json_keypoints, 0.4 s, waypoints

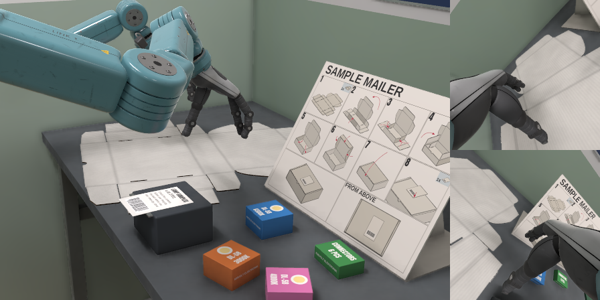R 584 -113 155, -11 2 -99, 97 -21 -11, 96, tips 15 -12 123, 21 106 124, 4 106 125. L 652 214 136, -10 1 -99, -99 13 10, 96, tips 15 12 123, 21 -106 124, 4 -106 125. Base. Camera 6 -1053 533, 50 79 -36, 84 -54 0
{"right": {"points": [596.4, -115.5, 273.8, 527.1, -101.0, 160.9, 639.9, -125.1, 148.2], "thumb": [15.1, -12.1, 123.1], "index": [21.2, 105.7, 124.2], "middle": [4.0, 106.4, 125.3]}, "left": {"points": [664.5, 212.7, 255.6, 595.0, 221.4, 142.2, 709.4, 206.8, 130.2], "thumb": [15.1, 12.0, 123.1], "index": [21.2, -105.6, 124.2], "middle": [4.1, -106.2, 125.3]}, "base": [0.0, 0.0, 0.000]}

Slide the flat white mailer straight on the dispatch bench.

{"right": {"points": [595.5, -116.1, 274.4, 526.5, -101.6, 161.3, 639.3, -125.6, 148.9], "thumb": [15.0, -12.0, 123.1], "index": [21.2, 105.6, 124.3], "middle": [4.0, 106.3, 125.3]}, "left": {"points": [663.7, 212.3, 256.2, 594.1, 221.1, 142.8, 708.5, 206.4, 130.8]}, "base": [42.7, 49.2, 0.088]}
